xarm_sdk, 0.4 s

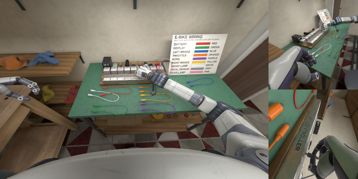R 653 -83 79, 90 -8 -43, 14 99 10, 1, tips 17 35 106, 19 56 108, 6 45 63, -11 43 56, -22 42 51. L 390 479 183, -25 -49 -84, -75 64 -15, 24, tips 15 -28 124, 21 -66 125, 4 -66 125, -12 -67 122, -27 -69 109. Base. Camera 124 -4 539, 61 -3 -79, -5 -100 0
right.set_servo_cartesian([652.6, -83.3, 79.1, 166.5, 63.5, 159.9])
right.set_gripper_position(5)
right.move_thumb(17.3, 34.9, 105.9)
right.move_index(18.6, 55.9, 108.1)
right.move_middle(6.2, 45.2, 62.8)
right.move_ring(-10.5, 43.0, 55.8)
right.move_little(-22.1, 41.6, 50.7)
left.set_servo_cartesian([390.1, 478.8, 182.9, -169.6, -31.7, -136.1])
left.set_gripper_position(211)
left.move_thumb(15.1, -27.5, 124.4)
left.move_index(21.0, -66.2, 125.4)
left.move_middle(4.1, -66.5, 125.0)
left.move_ring(-12.4, -67.2, 121.7)
left.move_little(-27.4, -68.8, 109.3)
base.move(0.0, 0.0, 0.0)

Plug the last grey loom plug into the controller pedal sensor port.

right.set_servo_cartesian([650.3, -82.0, 68.0, 166.7, 63.4, 160.1])
right.set_gripper_position(0)
right.move_thumb(20.5, 53.4, 95.4)
right.move_index(22.6, 36.9, 94.1)
right.move_middle(6.2, 44.4, 62.5)
right.move_ring(-10.7, 43.3, 55.6)
right.move_little(-21.7, 41.5, 50.7)
left.set_servo_cartesian([390.4, 478.6, 182.9, -169.7, -31.8, -136.1])
left.set_gripper_position(207)
left.move_thumb(15.2, -27.5, 124.4)
left.move_index(21.0, -66.4, 124.7)
left.move_middle(4.1, -65.8, 125.5)
left.move_ring(-12.4, -67.1, 121.7)
left.move_little(-27.3, -68.6, 109.3)
base.move(0.0, 0.3, 0.0)
